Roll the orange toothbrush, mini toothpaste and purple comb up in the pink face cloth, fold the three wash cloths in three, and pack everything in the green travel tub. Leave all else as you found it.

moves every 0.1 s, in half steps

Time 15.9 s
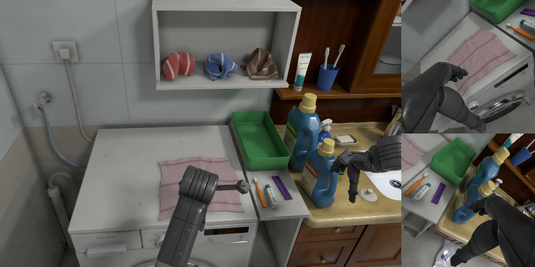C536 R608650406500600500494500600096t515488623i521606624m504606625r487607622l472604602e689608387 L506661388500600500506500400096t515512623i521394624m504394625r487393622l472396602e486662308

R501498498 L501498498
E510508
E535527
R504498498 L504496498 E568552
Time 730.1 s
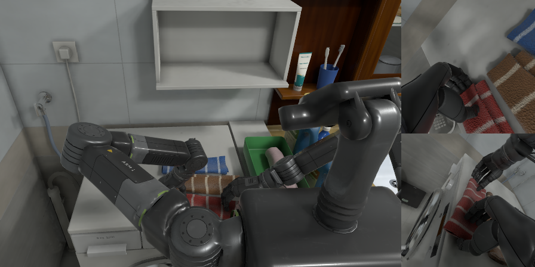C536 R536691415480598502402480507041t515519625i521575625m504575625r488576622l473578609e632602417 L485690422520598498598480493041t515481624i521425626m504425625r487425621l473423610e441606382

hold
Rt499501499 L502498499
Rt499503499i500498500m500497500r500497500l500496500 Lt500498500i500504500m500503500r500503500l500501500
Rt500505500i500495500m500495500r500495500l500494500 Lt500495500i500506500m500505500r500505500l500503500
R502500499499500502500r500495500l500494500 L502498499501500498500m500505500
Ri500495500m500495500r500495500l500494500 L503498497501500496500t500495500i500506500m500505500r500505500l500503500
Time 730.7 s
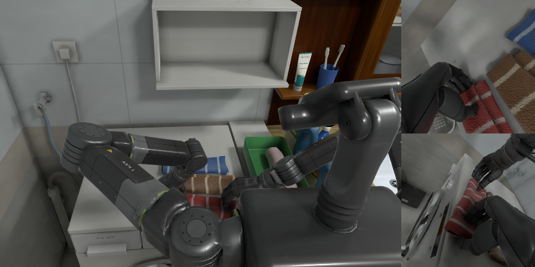C536 R536691415480598502402480507034t515522624i521572625m504572625r488571622l472573609e632602417 L485690422521598498598479493034t515478624i521430626m504429625r488429621l473425610e441606382

R503500497499500504500t500504500i500495500m500495500r500495500l500495500 L503498497500500494500t500496500i500506500m500505500r500505500l500504500
Rt500504500i500495500m500495500r500495500l500495500 L501498498500500494500t500496500i500506500m500505500r500505500
R501500498501500504500t500504500i500495500m500494500r500495500l500495500 L501498498500500494500t500495500i500506500m500505500r500505500l500504500
Rt500505500i500494500m500494500r500495500l500495500 L502498499500500494500t500495500i500506500m500505500r500505500l500504500
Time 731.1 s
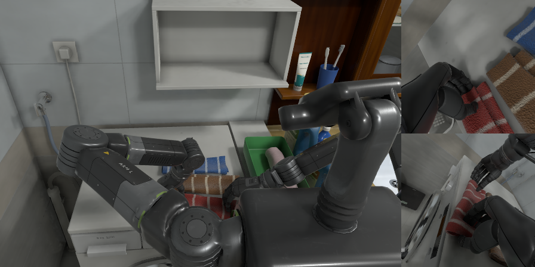C536 R536691415478597502403478507027t515525624i521567626m504567626r488566622l472567609e634605417 L485691422525597498596475493024t515474625i521437626m504435625r488434621l473429610e439607380

R502500499501500504500t500505500i500494500m500494500r500495500l500495500 L502498499500500494500t500495500i500506500m500505500r500505500l500504500
R502502499t500505500i500494500m500493499r500495500l500495500 L502498499500500494500t500495500i500507500m500505500r500505500l500505500
R502502499499500504500t500505500i500493500m500493499r500495500l500496500 L502498499500500494500t500494500i500507500m500505500r500505500l500505500
Rt500506500i500492499m500493499r500495500l500496500 L502498499500500494500t500493499i500507499m500506499r500505500l500506500
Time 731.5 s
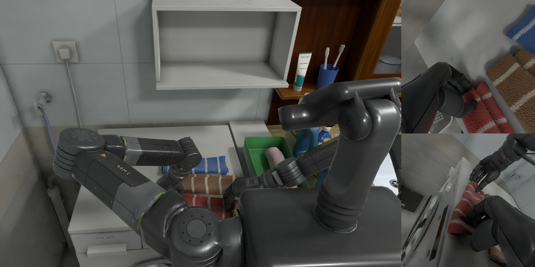C536 R535691415475597502403475507019t514528625i521563626m504563626r488560622l472560609e635607417 L485691422530595498595470493014t515471625i521444626m504440626r488441622l473435610e437607378

R502502499499500502500t501507499i500491499m500493499r500494500l500495500 L502498499500500494500t500492499i500508499m500506499r500505500l500506500
R502502499501500502500t501503499i500496499m500493499r500494500 Lt500494499i500507498m500506499r500505500l500506500
Rt501506499i500495499m501497499r500494499l500496500 L502498499501500496500t500497499i500507498m500505500r500505500l500506500
R505504497499500502500t502513497i499492497m501496498 L502498499501500496500m500505500r500505500l500506500
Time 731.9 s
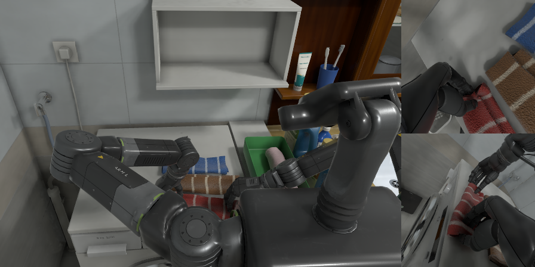C536 R535691415473596502404473506016t514528625i521560627m504559627r487555622l472555609e637609416 L485691422534594498594466493008t515471626i521451625m504446625r487446622l473442610e436607377

Rt503520495i499489496m501495497 L502500499499500496500i500501500m500505500r500505500l500506500
Rt503522493i499487495m500494497 Lm500506500r500505500l500506500
R502502499 Lt500491498i499502499m500501499l500505499
Rl501499500 Lt501484496i499507497m500503498
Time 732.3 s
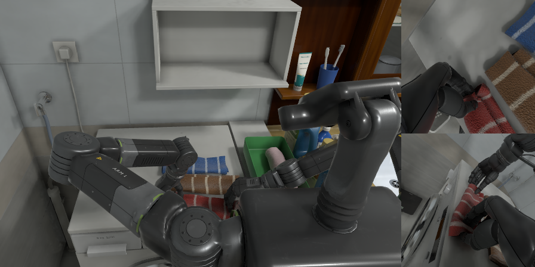C536 R535691415472596502404472506010t513533624i521558625m504559626r487554622l472554609e637609416 L486691422536593497593464493006t515472625i521451625m504450626r487452622l473449610e436608376

Lt501478494i498510496m501504497
Lt502476493i499510496
R502500499t504519494 L501494498
R502490499500502500500 L502484499501500502500m500504498
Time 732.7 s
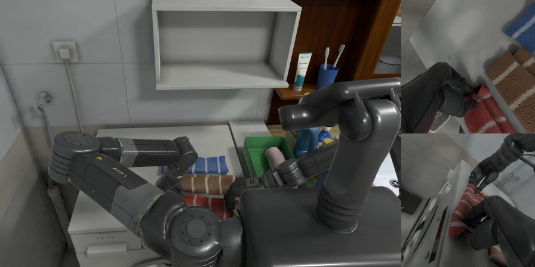C536 R535691415472596502404472506010t513533624i521558625m504559625r487554622l473553609e637609416 L486690422536593497593464493004t516470625i523453625m505451625r487453622l473451609e436608376

R500476500501502498500 L502474499501502504500
R500466500501502498500 L504466499500502506500t501477493
R498464499499502498500 L505464497500502506500i496509496
R498466499499502496500 L505466497500502506500
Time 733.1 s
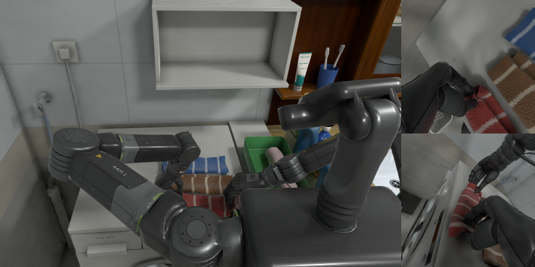C536 R534685415474596502404474508010t513533624i522557625m504559625r487554622l473553609e636603416 L486685422532595497594468492003t516470625i523452625m504451625r487453622l473451609e436605376

R498468499 L505470497500502506500m500504498
R500478500501502498500 L504478499i499511496
R502490499
hold
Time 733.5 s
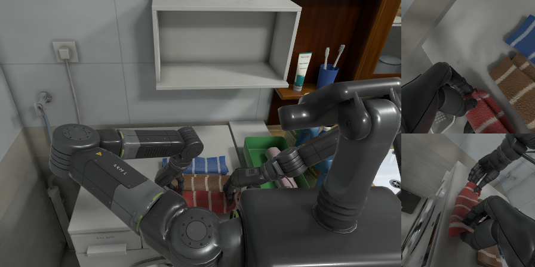C536 R534681416476597503403475509010t513533624i522557625m504559625r487554622l473553609e634597415 L486681422529596497595470491003t516469625i522451625m503451625r487453622l473451609e437603377

Lm501505498
Lt501478493
L501498498
hold
R502496499 L502496501
R504490499500502500500 L505490503500502500500e503492503
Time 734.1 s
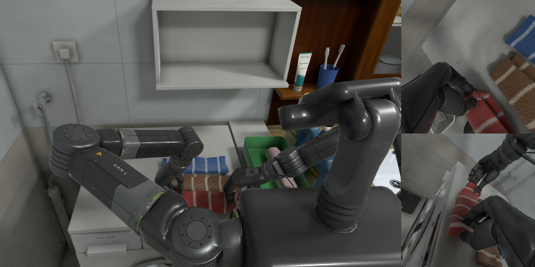C536 R534681416476597502403475509010t513533624i522557625m504559625r487554622l473553609e634597415 L486680422530595497595470491003t516468625i523451625m504451625r487453622l473451609e437603377

R506482500501506498500 L508482508502506501500e509486506
R510472501501508498500 L513472514501508502500
R514464504499512496500 L519464522501512502500
R517458505499516496500e499446481 L525456529501516504500
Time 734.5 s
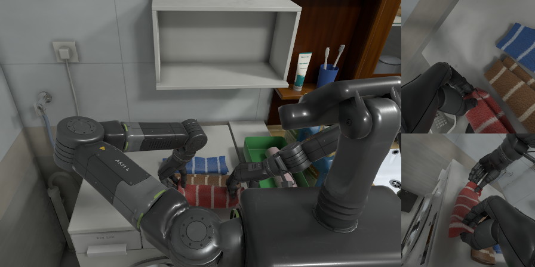C536 R536675417478597504404478516010t512533624i522557625m504559625r487554622l473553609e635591413 L489675426528596496595472484003t516468625i523451625m504451625r487453622l473451609e439600379

R521460506500520494500m501494498e506444479 L530458537501518504500
R526466505498522493500e509458480 L535466542501522504500
R526472505497524495500i499490497r500497499e513468483 L540472545501526504500
R528478505499526496500 L544476546501526504500
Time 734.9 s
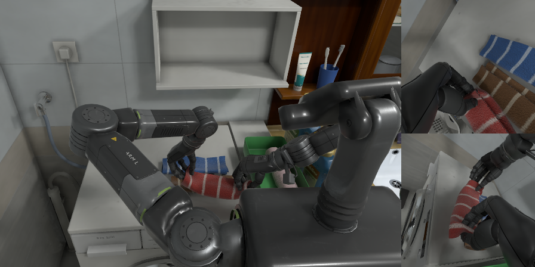C536 R541669418483598506407482532009t512533624i522556625m505559626r487554622l473553609e637582409 L496668435524597491591475468003t517468625i523450626m504451625r487453622l473451609e445596385

R528480503499528496500 L550478548500528506500
R528482503497528495500t505519494 L552482547500530506500
R528484505497528495500i499490496l500499500 L554484547502530507500
R526486505499528496500 L554488547503528505500e553488534
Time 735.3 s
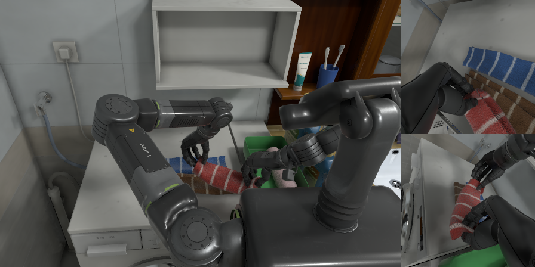C536 R547665420487599508415485550009t511533624i521556625m505559626r487554622l473553609e640579407 L506665446517598487584479450002t517468625i523450626m504451625r487453622l473451609e455594393

R525490507499530496500m500493497 L556490548501530504500
R525492507497530495500t506519494 L556490546502530507500
R525496508497528497500r501497499 L559494544502528507500
R527498509497528497500e499496496 L559496542503528505500
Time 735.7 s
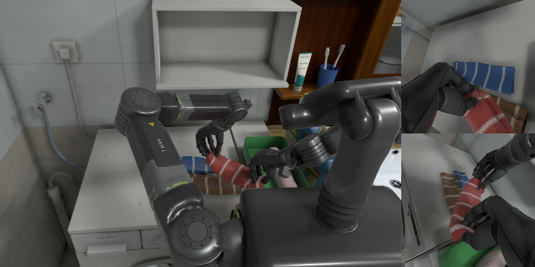C536 R552664422491599508427488568008t510533624i521555625m504559626r487554622l473552609e641578405 L518664456509598485572483433002t517468625i523450626m504451625r487453622l473451609e467593401

R526500511497528497500e499492496 L562498541503528505500
R526498511499528496500 L562498541505528505500
R526498513499528498500 L562498539505526505500
R524496512497530497500 L564496539503526505500
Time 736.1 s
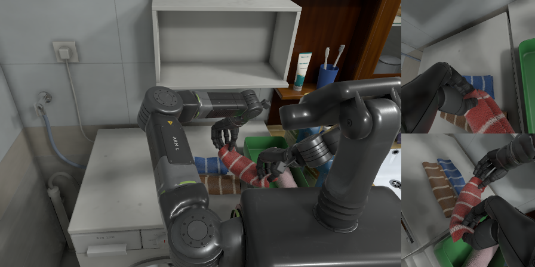C536 R558664425495600507443491581008t510534624i521555625m504559626r487554622l473552609e642577405 L531664465502599485558487419002t518468625i523450626m504451625r487453622l473451609e479595406

R523498514497530497500r501496498 L565498537503526505500e562504516
R523498514497528497500 L565498537505528505500
R523498516497528497500 L563496535505528505500
R523498516496528499500e494494498 L564496533505528505500
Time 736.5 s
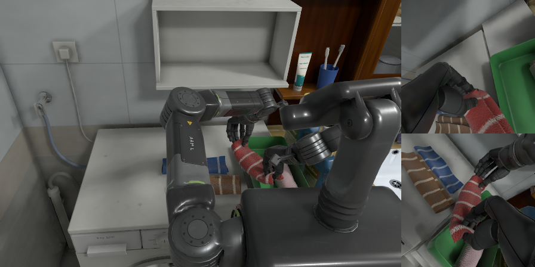C536 R562664428497600506459494591008t509534624i521555625m504559626r488554622l473552609e641576404 L543664472496599487543490410002t517468625i523450626m504452625r487453622l473451609e493597409

R521500516496526499500e492494500 L560500530507528506500
R518504517497526497500r500497499 L559504528507528506500
R516510517497526497500 L557510527507526506500
R514516516494524498500 L554514524505524503500e546536506
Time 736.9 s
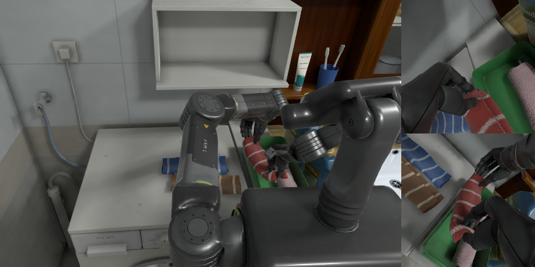C536 R567666433499600503479497598008t509534624i521555625m504559626r487554622l473552609e640576405 L557666480489599492522495403001t517468625i523450626m504452625r487453622l473451609e505600411

R513516514496520499500 L546514520505522503500e538542506
R510514511496518499500r501496498 L535514515505518503500e528538503
R504510507498512499500 L525508508503514503500e518530501
R501506502498508499500 L514504504504508501500e510526503
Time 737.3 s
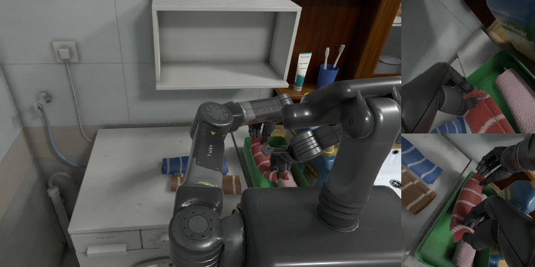C536 R569669436500600501490499599008t509534624i521555625m504559626r488554622l473552609e638578407 L565668483486599496510497401001t517467625i523450626m504453625r487453622l473451609e511608412

R500502500 L508502502502504501500
R499500498
Rr500497499
hold
hold
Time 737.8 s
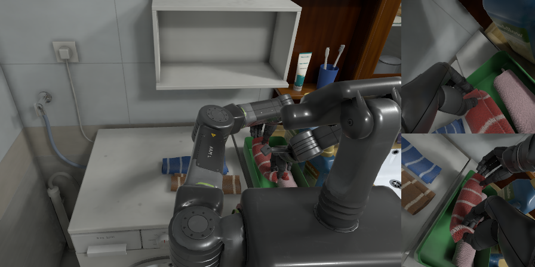C536 R569669436500600501491499600008t509534624i521555625m504559626r487554622l473552609e638578407 L565669483485599496509498400001t517467625i523450626m504453625r487453622l473451609e512610412

R495508495499500496500 L496506499
R491518496500500494500r501496498 L497518497e498522501
R487530495501500490500 L495528497e497536503
R487536495501500488500 L494536498e498542501
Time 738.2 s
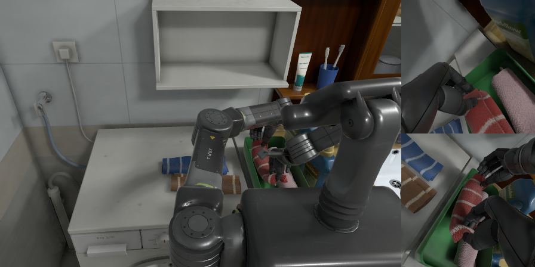C536 R568673436504600501491500600008t509534624i521555625m504559626r488554622l473552609e634580409 L565673483485599496509498400001t517467625i523450626m504453625r487453622l473451609e511614412

R489538495501500490500 L496538499498500499500e502544499
R491540494502500492500r500497499e474536522 L499538498e503544497
R493540494503500495500e488552524 L499538496e503542497
R493538494505500497500 L499538498498500499500
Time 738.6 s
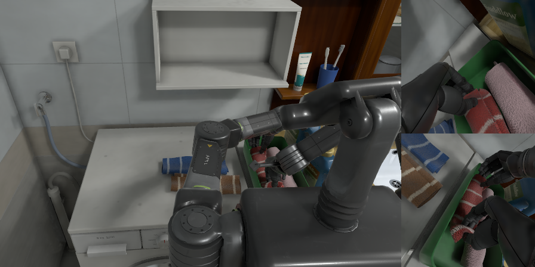C536 R567681435510599502491499600008t509534624i521555625m504559626r487554622l473552609e628587413 L565681483485599495509496400001t517467625i523450626m504453625r487453622l473451609e512623412

R495534497503500497500 L498532499
R497526495502500499500 L499524498
R497514495 L499510498
L499502498
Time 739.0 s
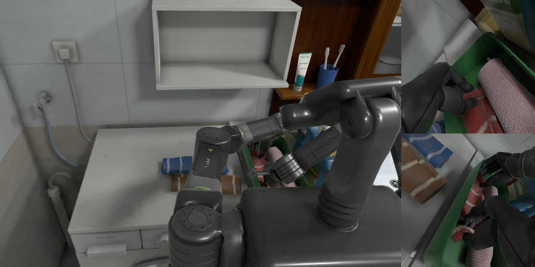C536 R567687435511599504491497600008t509534624i521555625m504559626r487554622l473552609e626592415 L565687483486599494509495401001t517467625i523450626m504453625r487453622l473451609e513626411

hold
hold
Rt507516495i499493497m500495497r500498499l499502501 Lt500482494i497510496m500501499r500498500l499498501
R499498496498500499500t506504499i499504500m500503499r500507500l497511501 L498498499t499493497i499495501m500490501r500493500l497491502
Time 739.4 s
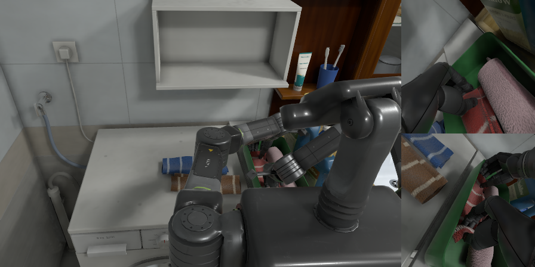C536 R567687435511599504491497600008t509534624i521555625m504560626r487555622l472553609e626592415 L565687483486599494509495401002t517467625i522449626m504452625r487452622l473450609e513626411

Rt506490500i500515500m499512499r500514500l499521501 L498496499502500501500t498507499i499485501m500478502r499482501l498480501
R499496496498500499500t505485500i500517500m500513499r501517500l500520500 L498496501t498512499i499484499m500477500r500480500l499476500
R499494496496500499500t503483500i500516499m500512499r501513499l502514499 L498496501504500499500t499515500i498481498m500483500l501482499
R499494496t501490500i500509500m500506500r500510499l502507499 L500496500t500509500i499488498m500493499r501491499l502492499
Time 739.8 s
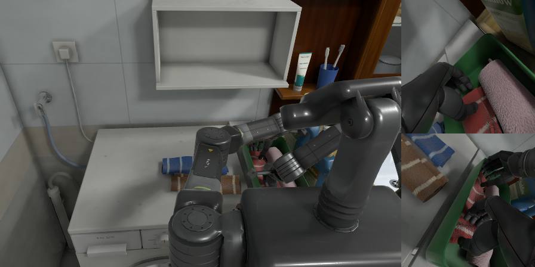C536 R567687434512599502491499600039t515520624i521574625m504574625r488572622l472575610e626591415 L565686484486599496509497400034t515478624i521430625m504428625r487432622l472426610e513626411

R499494496498500499500t500497500i500503500r500505499 Lt500503500i500494500r500494500l501498499
R499496496496500499500i500499500r500502500 L500494500502500501500r500496500
R499496496 L500494500504500501500
R499496496498500499500i500499500 L498494499t500499500
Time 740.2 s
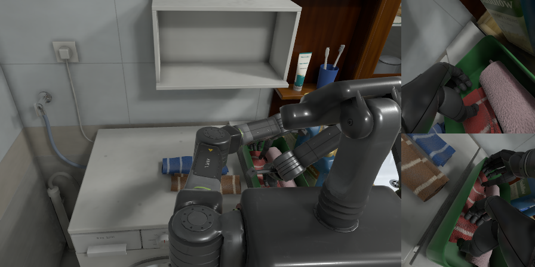C536 R567686434512599500491501600041t515519624i521575625m504575625r488575621l473577609e627591415 L565686484485599498509499400037t515479624i521427625m504428625r487427622l473425609e512626411

R499496496498500501500 L498496499502500501500
R499496498 L498496499502500501500
R499496498498500499500
hold
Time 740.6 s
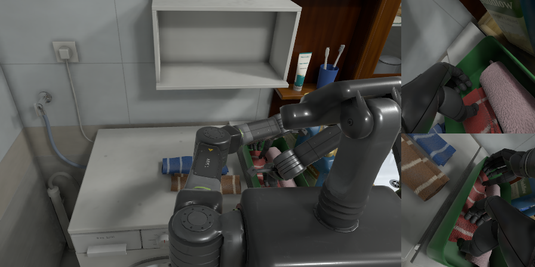C536 R567686433512599498491503600041t515519624i521574625m504575625r488575621l473577609e627591415 L565686484485599498509500400036t515479624i521427625m504428625r487427622l473425609e512626411

hold
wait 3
L495498497
hold
hold
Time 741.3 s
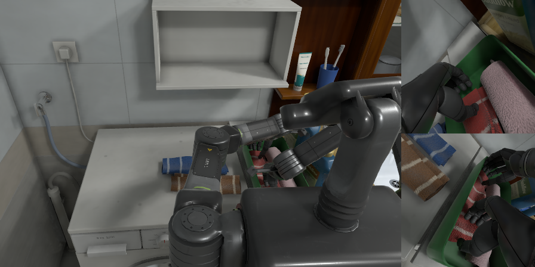C536 R567686433512599498491503600041t515519624i521574625m504575625r488575621l473577609e627590415 L564686484485599498509500400036t515479624i521427625m504428625r487427622l473425609e512626411

hold
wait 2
R499490496 L498486499
R500478492499500502500 L498476499
R501468490497500503500 L498466501501500498500
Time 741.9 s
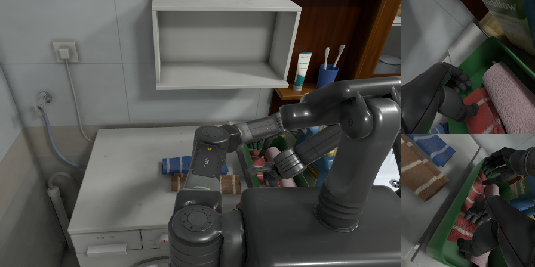C536 R567684433511599498491503600041t515519624i521574625m504575625r488575621l473577609e628589414 L564684485485599498509500400036t515479624i521427625m504428625r487427622l473425609e511625411

R499462487497500503500 L498460499
R498458491501498504500e514472485 L497456497501500496500
R499456498503498505500e515468483 L496456493501498496500
R498458499505498505500 L494456492501498496500
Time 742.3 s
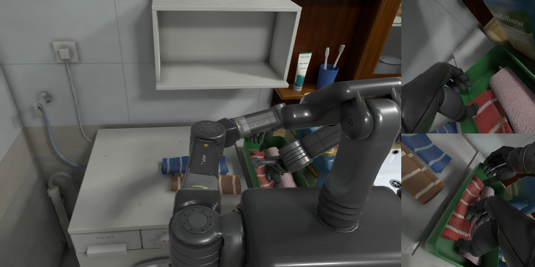C536 R567676432508600498490503599041t515519624i521574625m504575625r488575621l473577609e632584411 L564675484487599499510500400036t515479624i521427625m504428625r487427622l473425609e509621412

R496458499505498505500 L494456492501498496500
R499466498 L494466492499498496500
R499472498503500503500 L496472493
R499484498 L497484495
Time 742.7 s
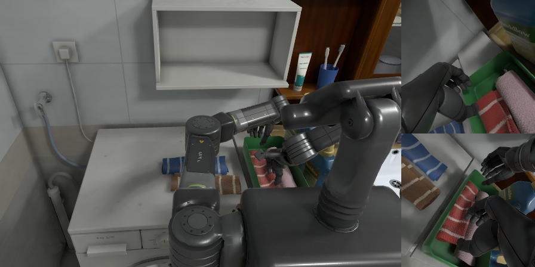C536 R566669432505600501489500599041t515519624i521574625m504575625r488575621l473577609e635580409 L563668483490599499511500401036t515479624i521427625m504428625r487427622l473425609e506618412

hold
hold
hold
R496498499500496500500r500501500 L491496496501496498500t500503500i500498500m500498500r500498500l500497500
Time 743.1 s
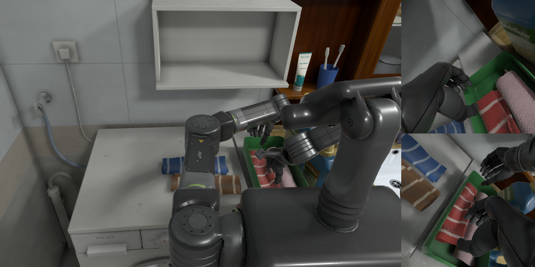C536 R566668432505600501489500599041t515519624i521574625m504575625r488575621l473577609e635580409 L563668483490599499511500401036t515479624i521427625m504428625r487427622l473425609e506617412

R492496500500492500500 L479496493501492498500
R485494502501484502500 L459494489499486498500m500498500r500498500l500498500e467492500
R479494503501478502500 L442494485499480496500e454490501
R474492504501472504500 L424492482499474496500
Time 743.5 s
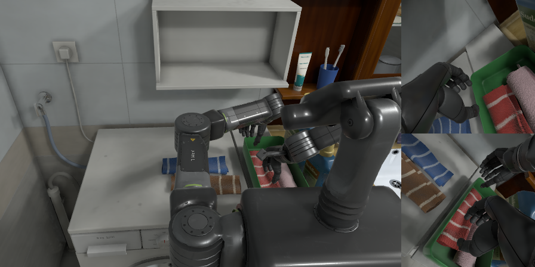C536 R563667433503600502476499597041t515519624i521574625m504575625r488576621l473577609e636580408 L554667481493600497523499403041t515481624i521425625m504425625r487425622l473423609e499616412

R469490507501466504500 L413492477497468495500
R469490507503464505500e509506498 L407490476495466495500
R469492507503464505500e509502498 L408492474495466495500
R469494507503464505500e508506500 L411496471497464495500
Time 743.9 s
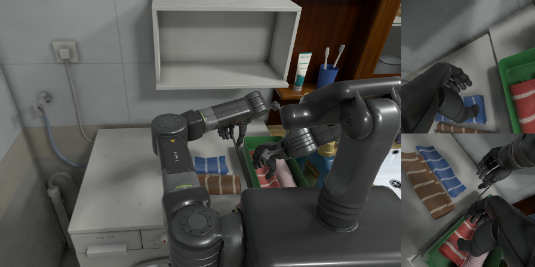C536 R557666435499600504452497588041t515519624i521574625m504575625r488576621l473577609e639581408 L535666475498600494546496411041t515481624i521425625m504425625r487425622l473423609e484616410

R471498509503464505500e506508502 L416500466497464495500
R473502509501464504500 L423504463497464495500
R472504511501464504500 L425506462497464495500
R472506511503464503500 L428508461498464493500e448506478
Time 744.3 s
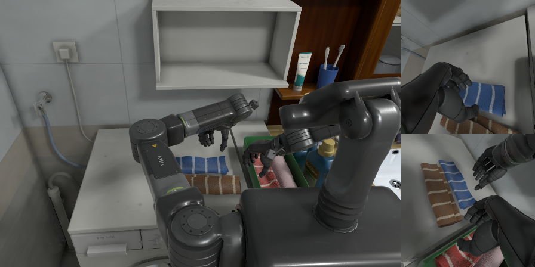C536 R550667437495600504431494572041t515519624i521574625m504575625r488576621l473577609e639582409 L519667468504600493568492427041t515481624i521425625m504425625r487425622l473423609e471618406

R475506510503464503500 L428508461498462493500e445504473
R475504510501464502500e484502506 L426508460497462495500
R474504512501464502500e485508509 L426508458497462495500
R474506512503462503500e485514511 L428510459498462493500
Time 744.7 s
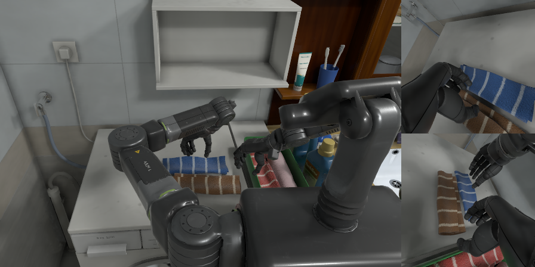C536 R544668440493600504414492550041t515519624i521574625m504575625r488576621l473577609e636583410 L503669459511599494585488449041t515481624i521425625m504425625r487425622l473423609e460619400

R477508510503464503500e488524513 L433514462498464493500
R480516511503464503500 L442520462497464495500e460500471
R483524510503462505500 L451524465497462495500e471494478
R490536508501462504500 L458530464497462497500
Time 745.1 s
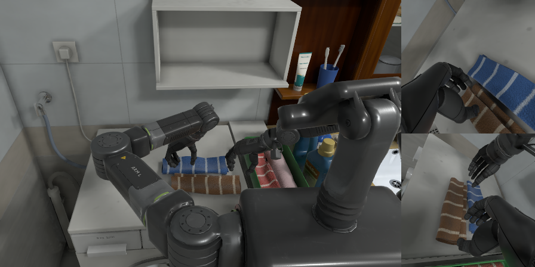C536 R540673442489599503404489526041t515519624i521574625m504575625r488576621l473577609e635593414 L491674452517598496595483474041t515481624i521425625m504425625r487425622l473423609e451620393

R496540507501464504500 L463532468499464498500
R498538506501468504500 L467530469499468498500
R497530503503472505500 L472524474499472496500
R496518501501480502500 L480514480499480498500
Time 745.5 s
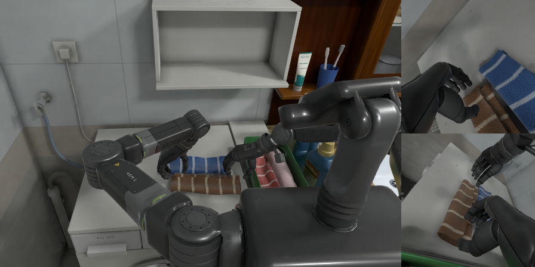C536 R538680444486599500401486505041t515519624i521574625m504575625r488576621l473577609e638613416 L484680446520598499598480496041t515481624i521425625m504425625r487425622l473423609e446624389

R498510501501488502500 L489508487500490500500
R500504500 L497502495500496500500
hold
hold
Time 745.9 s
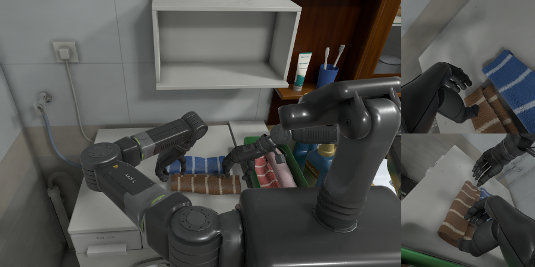C536 R538682444486599500401486501041t515519624i521574625m504575625r488576621l473577609e638617416 L484681445520598500598480499041t515481624i521425625m504425625r487425622l473423609e446625388

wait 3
L503496497
L505496497
hold
hold
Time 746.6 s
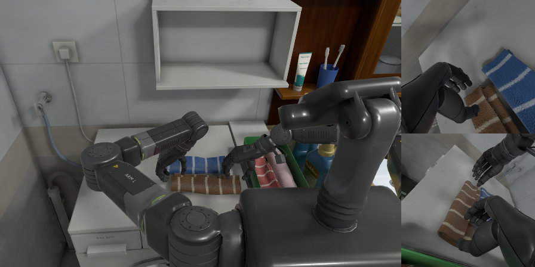C536 R538682444486599500401486501041t515519624i521574625m504575625r488576621l473577609e638617416 L484681445520598500598480499041t515481624i521425625m504425625r487425622l473423609e446625388

hold
R502510499 L502510499
R502524499 L502522499
R502532499e491514502 L504528499
R502528499e491512502 L504526499
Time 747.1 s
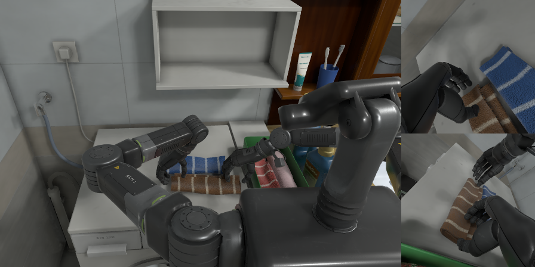C536 R538686444486599500401486501041t515519624i521574625m504575625r488576621l473577609e637619416 L484685445520598500598480499041t515481624i521425625m504425625r487425622l473423609e446626388

R502528499 L504526499
R503528497 L503526497
R502516499 L503514497
L502504499
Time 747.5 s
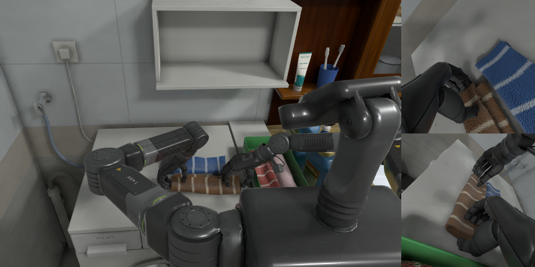C536 R538691444486599500401486501041t515519624i521574625m504575625r488576621l473577609e637622416 L485690445520598500598480499041t515481624i521425625m504425625r487425622l473423609e447629388

hold
hold
Rt500502500i500498500m500498500r500498500l500498500 Lt500497500i500503500m500503500r500503500l500504500
Rt500504500i500496500m500496500r500495500l500496500 L502498499501500498500t500495500i500505500m500505500r500505500l500506500
R501500498499500502500t500504500 L502498499501500496500i500505500r500505500l500506500
